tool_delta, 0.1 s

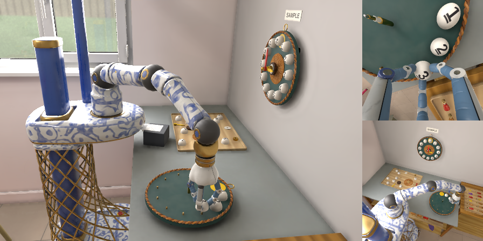R 85 581 721, 0 100 0, 69 0 -72, 31, tips 0 -23 146, 22 12 145, -19 11 146. Base. Camera 660, 1 38 92, 100 -3 0

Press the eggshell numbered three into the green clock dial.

R500500514500500502484t500517493i479488489m520486488 B500500500
